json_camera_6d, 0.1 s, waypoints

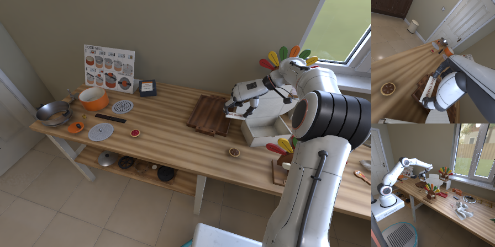R 251 -51 847, -10 59 80, -99 -11 -3, 50, tips 23 16 177, 21 112 173, 9 64 89, -14 60 80, -31 59 72. Base. Camera 1599, 0 -69 -72
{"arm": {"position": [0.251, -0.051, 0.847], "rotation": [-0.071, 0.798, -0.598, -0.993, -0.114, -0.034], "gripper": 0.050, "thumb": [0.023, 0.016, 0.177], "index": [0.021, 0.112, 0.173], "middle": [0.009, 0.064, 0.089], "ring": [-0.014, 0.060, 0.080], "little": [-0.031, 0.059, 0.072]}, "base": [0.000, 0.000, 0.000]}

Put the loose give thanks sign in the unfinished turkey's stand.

{"arm": {"position": [0.272, -0.050, 0.829], "rotation": [-0.041, 0.845, -0.533, -0.996, -0.080, -0.050], "gripper": 0.034, "thumb": [0.024, 0.048, 0.172], "index": [0.024, 0.084, 0.166], "middle": [0.009, 0.064, 0.089], "ring": [-0.014, 0.060, 0.080], "little": [-0.030, 0.059, 0.073]}, "base": [0.000, 0.000, 0.000]}
